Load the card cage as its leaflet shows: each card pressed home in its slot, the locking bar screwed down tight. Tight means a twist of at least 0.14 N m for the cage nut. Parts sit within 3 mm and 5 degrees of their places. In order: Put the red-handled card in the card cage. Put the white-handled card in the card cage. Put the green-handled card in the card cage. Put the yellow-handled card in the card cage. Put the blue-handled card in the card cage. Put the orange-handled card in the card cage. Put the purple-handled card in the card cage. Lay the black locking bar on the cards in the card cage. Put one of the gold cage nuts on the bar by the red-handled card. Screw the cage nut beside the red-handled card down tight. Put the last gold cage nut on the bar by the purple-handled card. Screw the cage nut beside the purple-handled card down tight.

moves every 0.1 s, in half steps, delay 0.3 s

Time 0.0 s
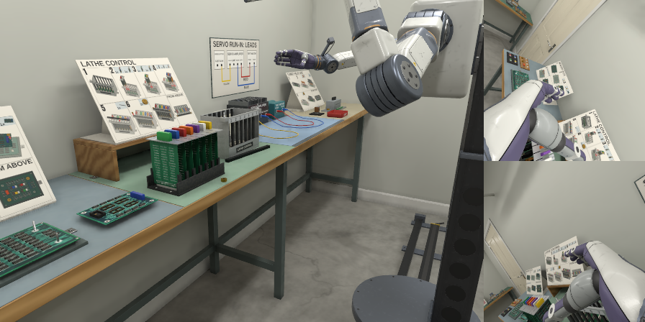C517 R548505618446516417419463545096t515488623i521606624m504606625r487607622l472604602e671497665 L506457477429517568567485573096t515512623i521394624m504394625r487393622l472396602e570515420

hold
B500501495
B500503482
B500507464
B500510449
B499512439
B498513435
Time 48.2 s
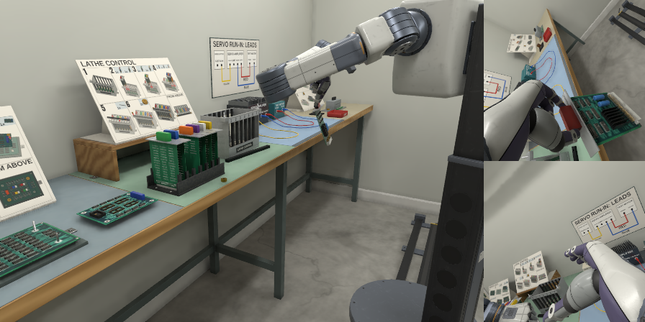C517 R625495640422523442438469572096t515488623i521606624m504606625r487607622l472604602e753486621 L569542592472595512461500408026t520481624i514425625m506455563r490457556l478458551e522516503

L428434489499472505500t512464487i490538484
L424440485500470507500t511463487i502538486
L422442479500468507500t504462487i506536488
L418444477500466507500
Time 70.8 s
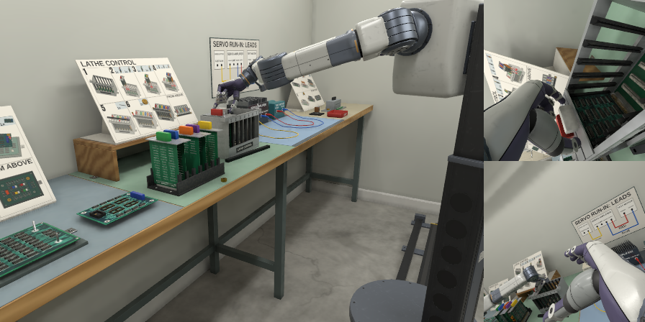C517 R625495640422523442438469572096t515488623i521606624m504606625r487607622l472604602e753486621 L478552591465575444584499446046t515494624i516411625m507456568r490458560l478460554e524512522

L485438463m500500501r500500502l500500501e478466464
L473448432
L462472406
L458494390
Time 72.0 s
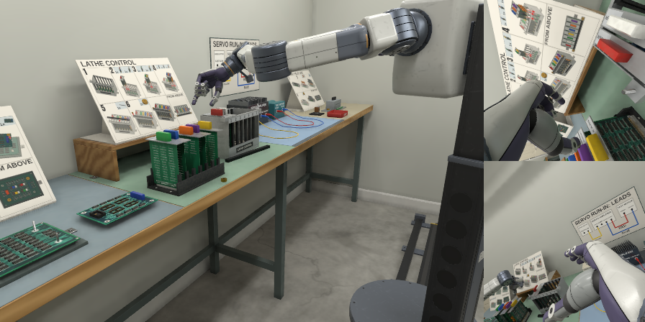C517 R625495640422523442438469572096t515488623i521606624m504606625r487607622l472604602e753486621 L462539550465576444585500447044t515493624i515413625m507456574r490459566l479461559e518503483

L458500390
L458500387501500502500
L456500387
L459508392
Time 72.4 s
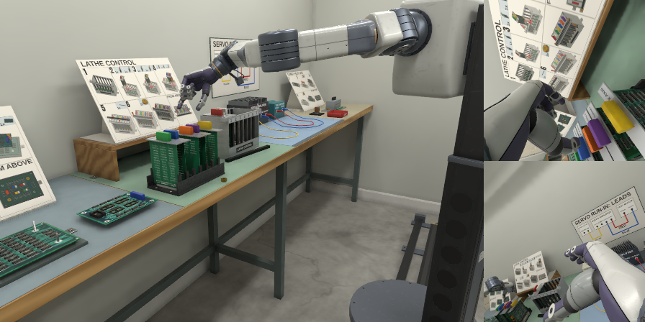C517 R625495640422523442438469572096t515488623i521606624m504606625r487607622l472604602e753486621 L454539528466576444585499447044t515493624i515413625m507456574r490459566l479461559e522497465

L462522402
L471544424
L484562461
L495566487
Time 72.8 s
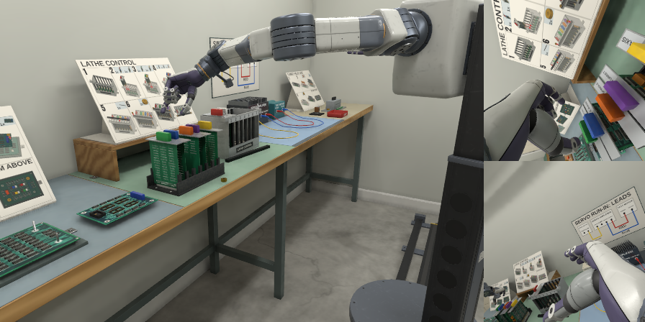C517 R625495640422523442438468572096t515488623i521606624m504606625r487607622l472604602e753486621 L445540505465575445585500447044t515493624i515413625m507456574r490459566l479461559e528490451

L500554500
L501534502
hold
L500504500
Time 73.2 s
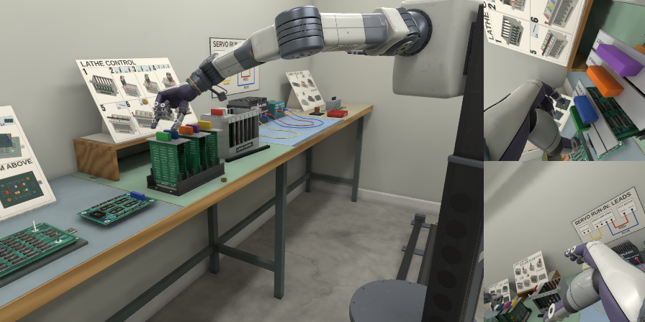C517 R625495640422523442438469572096t515488623i521606624m504606625r487607622l472604602e753486621 L441550495465576445585500447044t515493624i515413625m507456574r490459566l479461559e530489448

hold
hold
L498500497t501494500i500506500
L498502492t501487500i500512500
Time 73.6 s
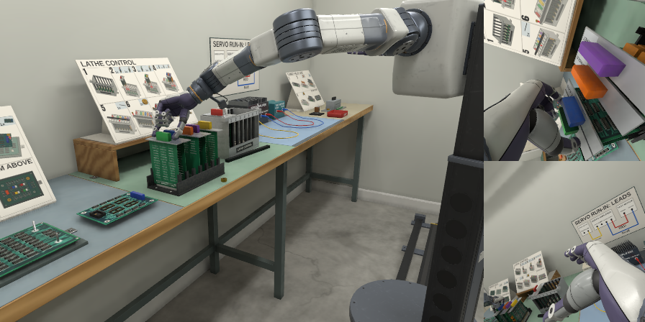C517 R625495640422523442438468572096t515488623i521606624m504606625r487607622l472604602e753486621 L441555495465576445585500447044t515493624i515413625m507456574r490459566l479461559e529490449

L498502492t500488500i500512500
Lt500490500i500512500
Lt500502500i500501500
L500500500t501492499i501511498m500500499r500500499l500500499
Lt502480496i503521495m500500497r500500497l500500497
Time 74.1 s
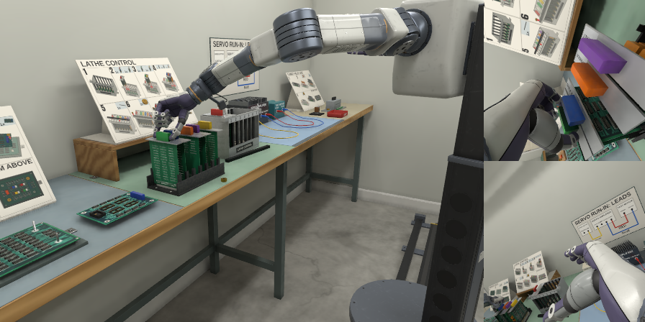C517 R625495640422523442438469572096t515488623i521606624m504606625r487607622l472604602e753486621 L441555494465575445585500447029t515483624i515423625m507456574r490459566l479461559e529490449

Lt502471493i503527492l501500497
Lm500500497r500500497
L500496500t502470492i503529491m500500497r500500497l501499498
L503480501m500500497l500500498
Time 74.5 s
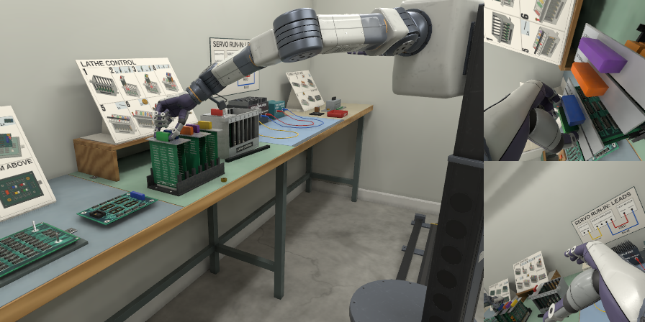C517 R625495640422523442438469572096t515488623i521606624m504606625r487607622l472604602e753486621 L441555494465575445585500447028t515483624i515425625m507456573r490459565l478461558e529490449

L503456501i505529492m500500497r500500497l500500498
L504434502m500500497r500500497l500500498
L504418502
L504404502m500500497r500499497l500499498
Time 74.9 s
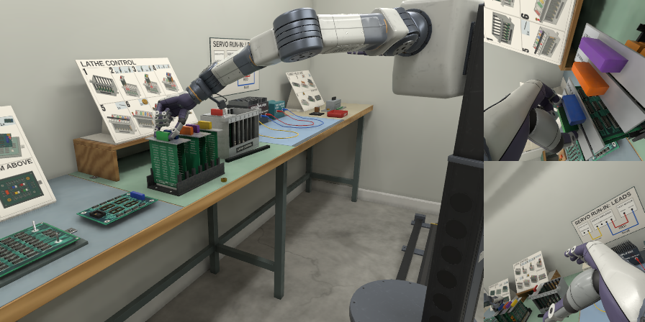C517 R624495640422523442438469572096t515488623i521606624m504606625r487607622l472604602e753486621 L441553494465575444585500447027t515482624i514426625m507456568r490460561l479460555e530489448

L503394501499500498500
L500388500
L500386500m500499498r499499499l500499499
L502386503
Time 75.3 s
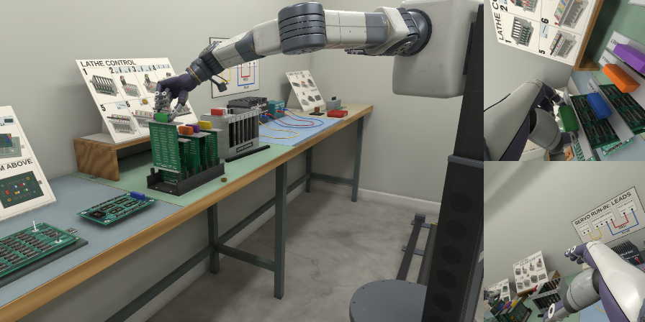C517 R625495640422523442438469572096t515488623i521606624m504606625r487607622l472604602e753486621 L441536494465576445585500447027t516482624i516426625m507456565r490459558l479460552e532486445

L505394513
L518424545r500499499
L531458579
L540484602e464518557
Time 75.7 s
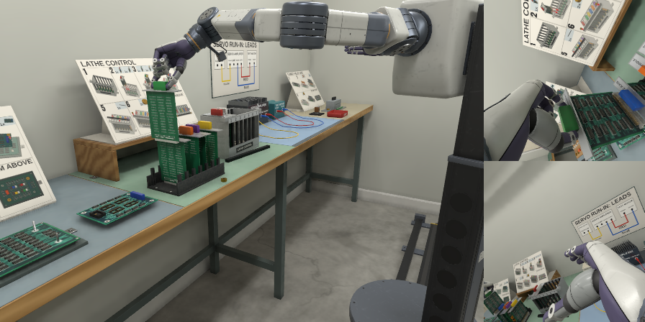C517 R625495640422523442438469572096t515488623i521606624m504606625r487607622l472604602e753486621 L442516495465576445585500447027t516482624i516426625m507455563r490458557l478459551e532485446

L541494608
L542498610
L544502609
L544500604
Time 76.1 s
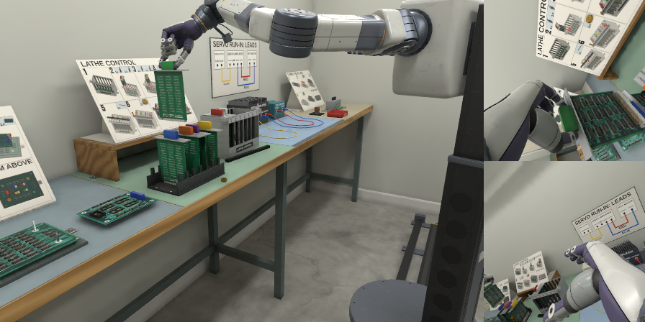C517 R624495640422523442438469572096t515488623i521606624m504606625r487607622l472604602e753486621 L448505510465576445585500447027t516482624i516426625m507455562r490457556l478458551e525489457

L543500607
L543500607
L543500607e484508591
L543498607e489502591
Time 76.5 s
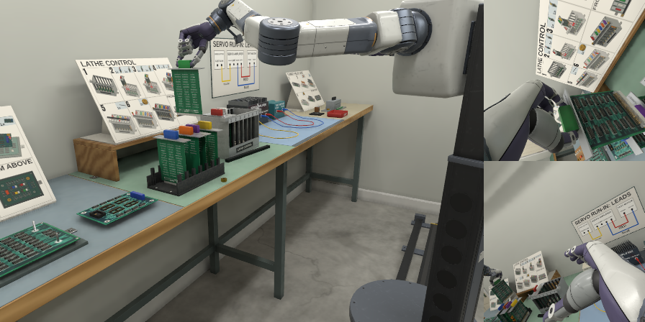C517 R625495640422523442438469572096t515488623i521606624m504606625r487607622l472604602e753486621 L455505529465576444585500447027t516482624i516426625m507455562r490457556l478458551e520492469

L543498607
L542500605
L543500607
L542500605
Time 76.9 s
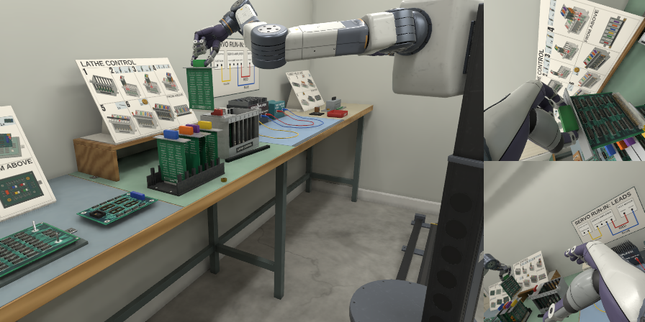C517 R625495640422523442438469572096t515488623i521606624m504606625r487607622l472604602e753486621 L465505553465576444585500447027t516482624i516426625m507455562r490457556l478458551e516494493

L545500606
L545498606
L543500603
L535518586501502502500
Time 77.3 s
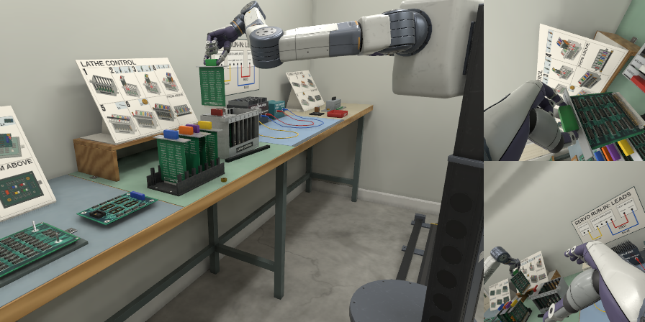C517 R624495640422523442438469572096t515488623i521606624m504606625r487607622l472604602e753486621 L474505575466576444585499447027t516482624i516426625m507455562r490457556l478458551e518495514

L525536565e522508552
L513546534e512514523
L504544511e504516507
L500530500
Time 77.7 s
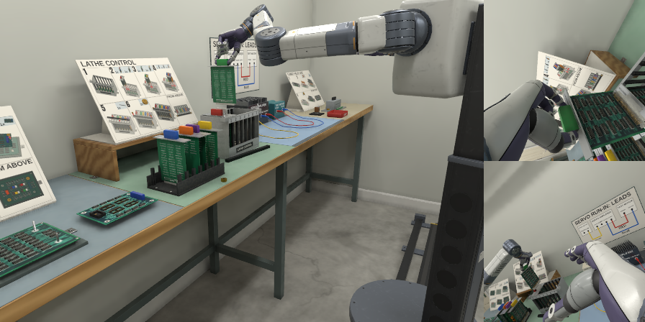C517 R625495640422523442438469572096t515488623i521606624m504606625r487607622l472604602e753486621 L481506592465575444585500447027t516482624i516426625m507455562r490457556l478458551e523494528

hold
hold
hold
hold
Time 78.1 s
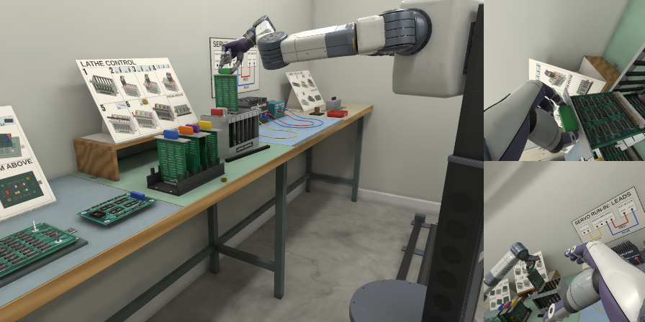C517 R624495640422523442438469572096t515488623i521606624m504606625r487607622l472604602e753486621 L482515597465575445584500446027t516482624i516426625m507455562r490457556l478458551e524497530

L495506496500498500500
L491512493
L492518495
L497520499
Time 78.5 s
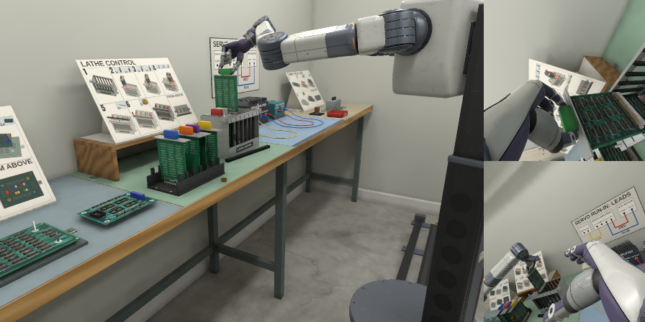C517 R625495640422523442438469572096t515488623i521606624m504606625r487607622l472604602e753486621 L483515597465576445584500446027t516482624i516426625m507455562r490457556l478458551e524497530

L500520500
L500516500
L500510500
hold
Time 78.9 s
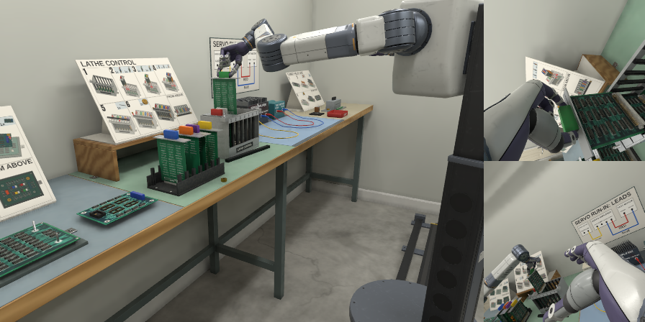C517 R624495640422523442438469572096t515488623i521606624m504606625r487607622l472604602e753486621 L481518596465576444585500447027t516482624i516426625m507455562r490457556l478458551e524499529

hold
hold
L502516503t504459485i505540484
L503536505t505455482i506544480
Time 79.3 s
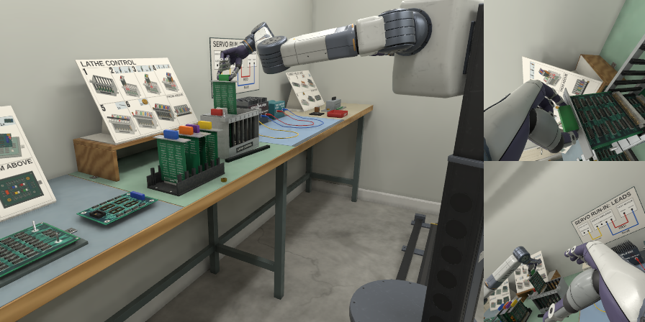C517 R625495640422523442438469572096t515488623i521606624m504606625r487607622l472604602e753486621 L481520596465576445585500447027t516482624i516426625m507455562r490457556l478458551e524500529

L505556504t506453481i507546479
L503566505
L502578503t505454481
L500584500t505457483i507544481e505530497
L499582498t505459485i507542484e506530494
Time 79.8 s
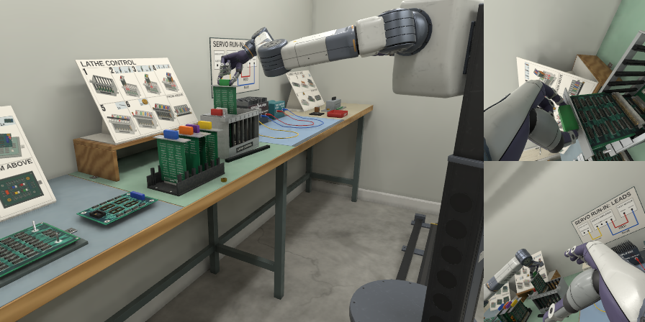C517 R625495640422523442438469572096t515488623i521606624m504606625r487607622l472604602e753486621 L482526597465576444585500447026t516481624i515425625m507455562r490457556l478458551e525503529

L497574499t505461486i507540485
L500556500t504462487i506539486
L500540500t504463488i506537487
L500536500t505465489i506536488
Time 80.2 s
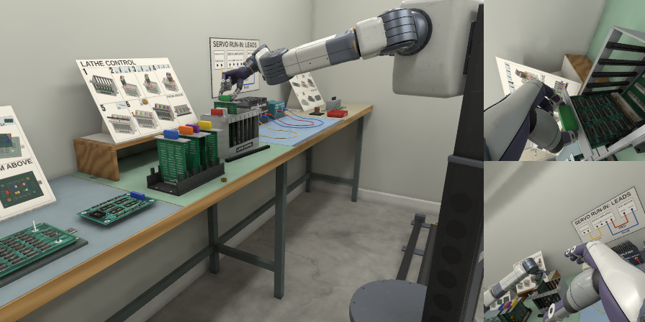C517 R625495640422523442438469572096t515488623i521606624m504606625r487607622l472604602e753486621 L482542597465575444585500447026t516481624i515425625m507455562r490457556l478458551e526510528

L499542498i506536488
L501540502t503464488i501538486
L505548504499502494500t501455483i498544480
L502546503t503454481i501546478
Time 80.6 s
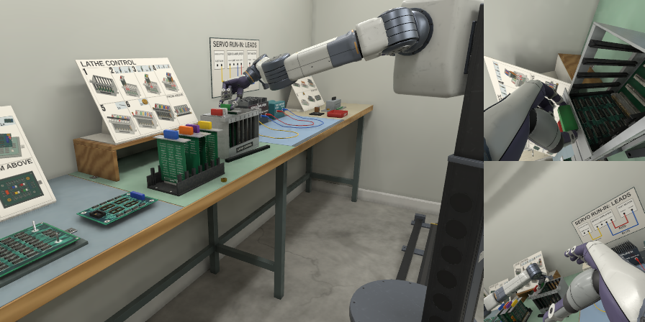C517 R625494639422523442438468572096t515488623i521606624m504606625r487607622l472604602e753485621 L482550597465575444585501447026t516481624i520425626m507455562r490457556l478458551e528514528

L497526499t508456483i509546480
L496508498t508459484i508544482
L495490499
L495488499
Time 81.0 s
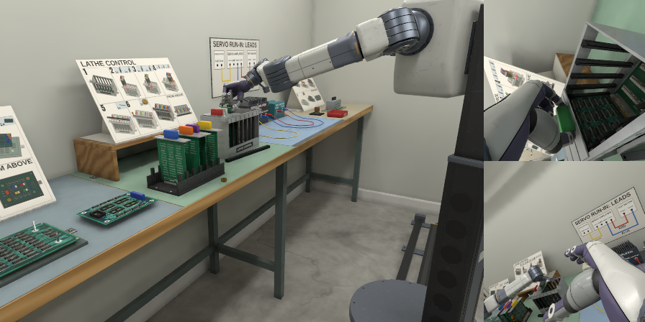C517 R626495640422522442438468572096t515488623i521606624m504606625r487607622l472604602e753485621 L482553598465576445585502448026t511480624i514424625m507455562r490457556l478458551e528515529

hold
hold
hold
Lt503459484i506543483
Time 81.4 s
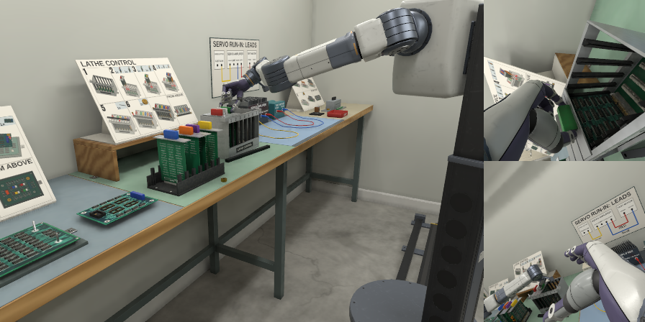C517 R624495640422523442438469572096t515488623i521606624m504606625r487607622l472604602e753486621 L482552597466576444585500448026t515480624i515424625m507455562r490457556l478458551e528515528

Lt501478495i503523495
Lt499500500i499500500
Lt499502500i499498500
Lt499503500i499496500
Lt500511499i500489500m500501503r500501502l500501501
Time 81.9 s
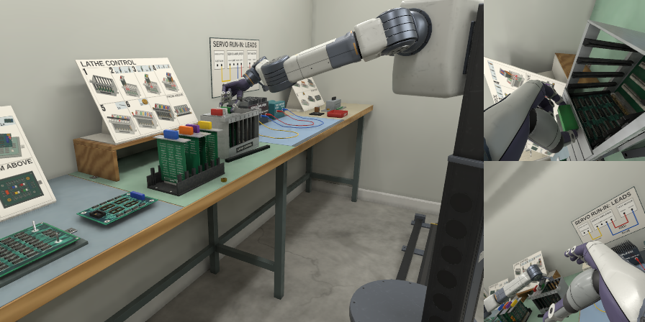C517 R624495640422523442438469572096t515488623i521606624m504606625r487607622l472604602e753486621 L482552597466576445585500447027t516481624i516424625m507455562r490457556l478458551e528514528

Lt500513499i500488500m500502507r500503503l501503503
Lt500509500i500494500m500502507r500502506l501502505
Lt500502501m500501507r500501504l500501503
L501490502t500498501i500502500m500499505r500500503l500500502
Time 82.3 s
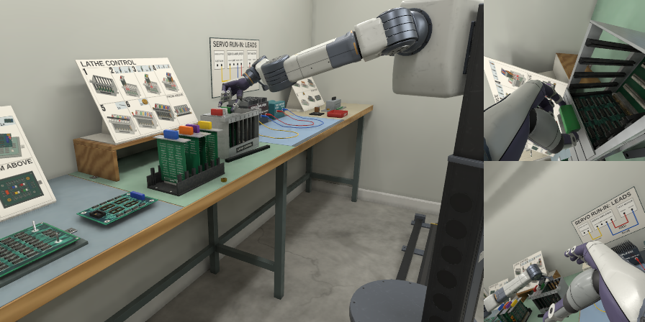C517 R625495640422523442438468572096t515488623i521606624m504606625r487607622l472604602e753486621 L482551597466576445585500447034t515486624i515419625m507455563r490458556l478459551e528514528

L502468499r500500502l500500502
L497446488m500499502r500500502
L491436466r500500502e476470468
L483446436r500500502l501500502
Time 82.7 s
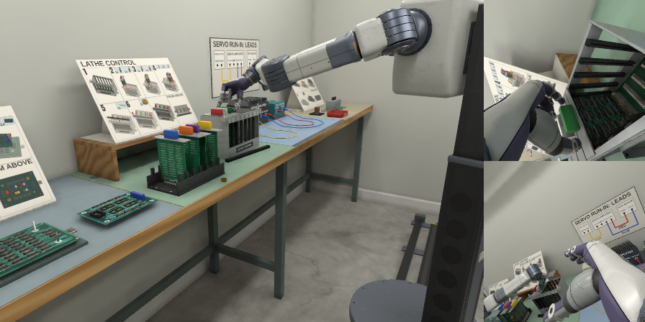C517 R625495640422523442438469572096t515488623i521606624m504606625r487607622l472604602e753486621 L482551597466576444585500447044t515494624i515413625m507457572r490460562l478461555e528514528

L476472405r500500502
L470492387r500500502
L470500383l500500501
L472500386498500501500
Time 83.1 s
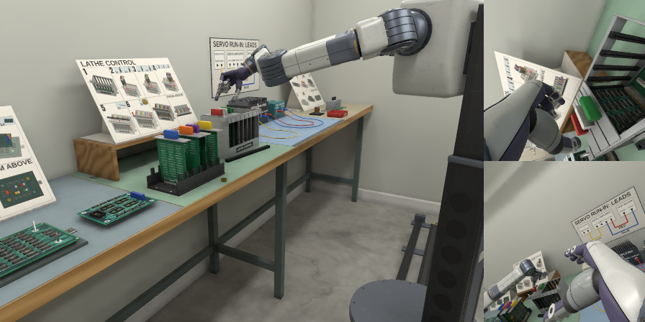C517 R625495640422522442438469572096t515488623i521606624m504606625r487607622l472604602e753486621 L481540591465576445585500447043t515493625i515414625m507456574r490460564l478461558e524509522

L472500386
L472500386e498478387
L471500385e503470389
L471510389
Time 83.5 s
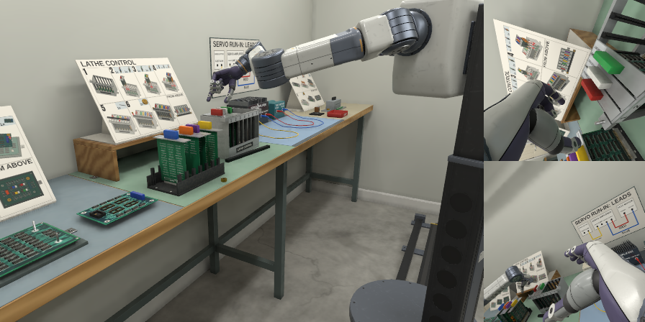C517 R625495640422523442438469572096t515488623i521606624m504606625r487607622l472604602e753486621 L474539565465575445585501447043t515493625i515414625m507456574r490460566l479461559e519508494

L474528402
L480546428
L491562461
L498564489
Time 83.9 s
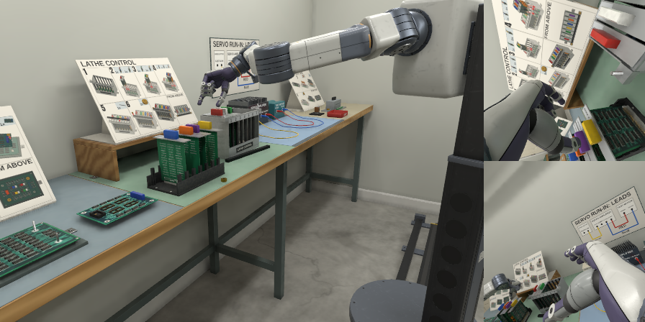C517 R625495640422523442438469572096t515488623i521606624m504606625r487607622l472604602e753486621 L469539545465575444585500447043t515493625i515414625m507456574r490460566l479461559e520504477

L500552500500502500500
L499532503
L500514500
hold
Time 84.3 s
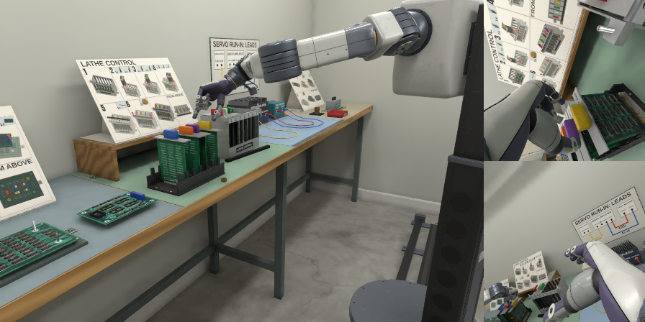C517 R625495640422523442438468572096t515488623i521606624m504606625r487607622l472604602e753486621 L466550535465575444585500447043t515493625i515414625m507456574r490460566l479461559e522504469

L500500500
hold
Lt500496500i500506500
L502502499t500490500i500512500
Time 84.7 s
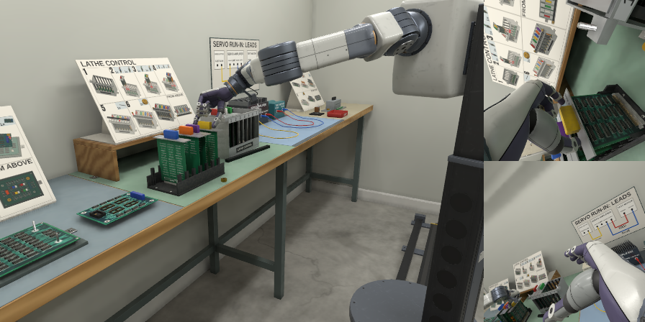C517 R625495640422523442438469572096t515488623i521606624m504606625r487607622l472604602e753486621 L466554535465575445584500446043t515493625i515414625m507456574r490460566l479461559e522505469

L503504498499498498500t500490500i500512500
Lt500490500i500511500
Lt500491500i500499500
Lt500494499i501510498m500500499r500500499l500500499
Lt502483496i503522495m500500497r500500497l501500498
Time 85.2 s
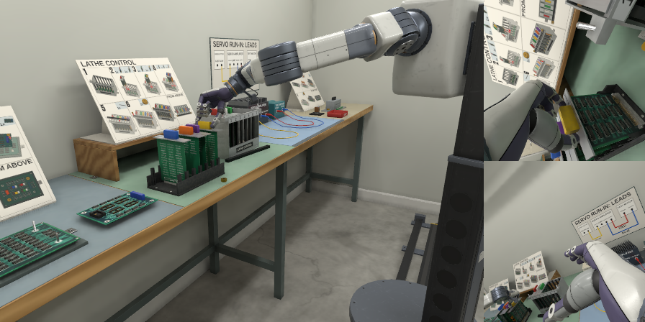C517 R625495640422523442438469572096t515488623i521606624m504606625r487607622l472604602e753486621 L467555535465575444585500447030t515485625i515424625m507456574r490460566l479461559e522505469

Lt502475493i504531491l501500497
Lm500500497r500500497
Lt502471493i504530491m500500497r500500497l501499497
L500496500m500500497r500500497
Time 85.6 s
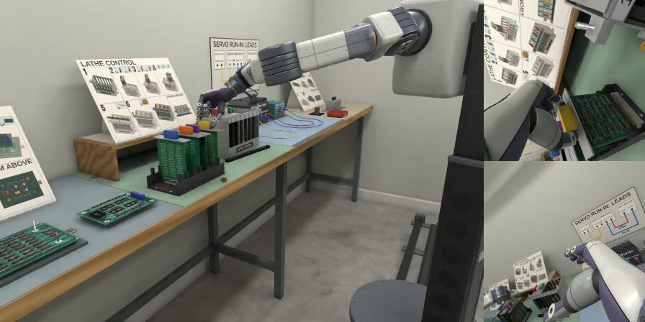C517 R625495640422523442438469572096t515488623i521606624m504606625r487607622l472604602e753486621 L467555535466575444585500447027t515483624i515426625m507456572r490460564l479461558e522505469

L502478499m500500497r500500497l500500498
L502454499t502471492m500500497r500500497l500500498
L502430499
L504412500m500500497r500499498l500499498
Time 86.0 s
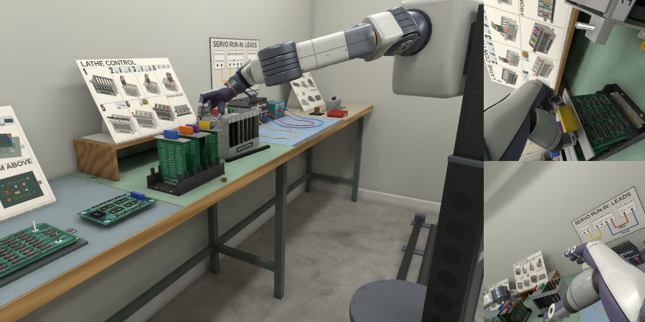C517 R625495640422523442438469572096t515488623i521606624m504606625r487607622l472604602e753486621 L467555535466575444585499447027t515483624i515426625m507456569r490460561l479460555e522505469

L503396501
L502388499e494466501
L500384500m500499498r499499499l500499499
L501382502
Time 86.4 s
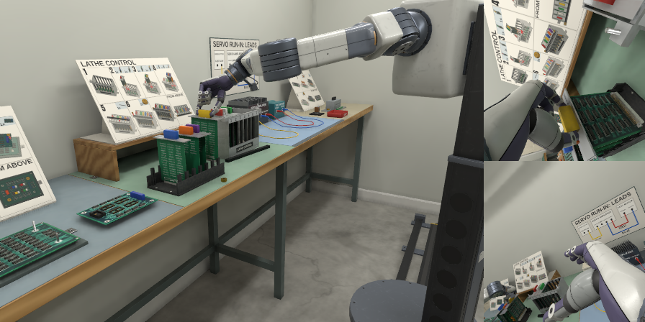C517 R624495640422523442438469572096t515488623i521606624m504606625r487607622l472604602e753486621 L467543535466575444585500447027t516483624i515426625m507456565r490460558l479460553e522502468

L504384514
L509396530r500499499
L518432566
L528470597
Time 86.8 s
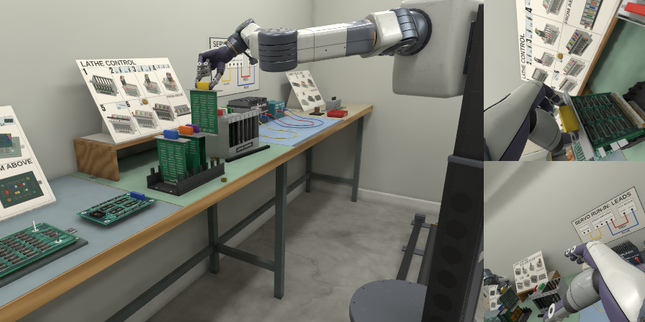C517 R625495640422523442438468572096t515488623i521606624m504606625r487607622l472604602e753486621 L467517535466576444585500447027t516483624i515426625m507455563r490459557l478459551e520495471

L532496616
L533500618
L535500617e502498613
L534500615e509492609
